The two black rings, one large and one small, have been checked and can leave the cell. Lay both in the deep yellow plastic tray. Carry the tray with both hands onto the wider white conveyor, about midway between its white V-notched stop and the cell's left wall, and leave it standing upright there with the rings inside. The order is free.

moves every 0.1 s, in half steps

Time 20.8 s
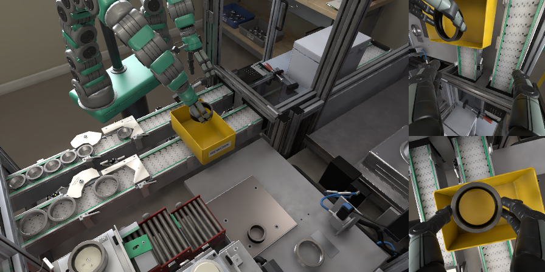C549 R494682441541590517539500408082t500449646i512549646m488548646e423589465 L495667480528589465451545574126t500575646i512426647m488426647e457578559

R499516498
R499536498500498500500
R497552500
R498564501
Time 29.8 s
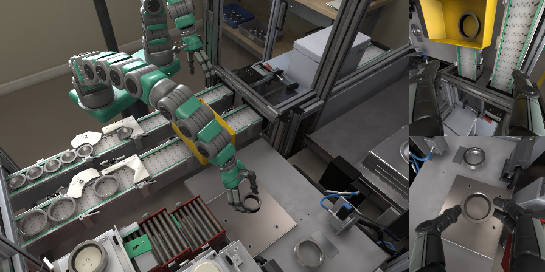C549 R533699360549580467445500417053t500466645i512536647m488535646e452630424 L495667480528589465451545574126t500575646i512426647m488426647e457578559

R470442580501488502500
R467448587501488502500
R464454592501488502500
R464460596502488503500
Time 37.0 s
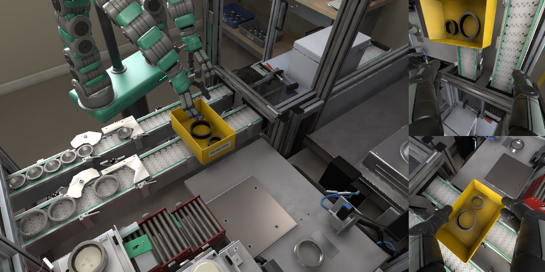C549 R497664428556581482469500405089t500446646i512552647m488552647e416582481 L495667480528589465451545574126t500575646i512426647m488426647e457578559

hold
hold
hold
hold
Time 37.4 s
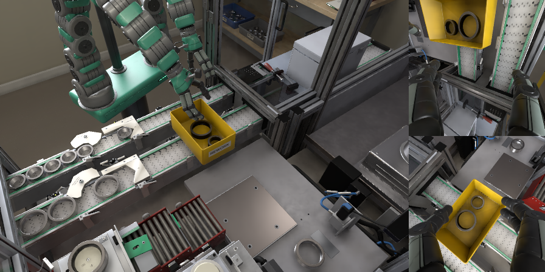C549 R497664428556581482469500405089t500446646i512552647m488552647e416582481 L495667480528589465451545574126t500575646i512426647m488426647e457578559

done
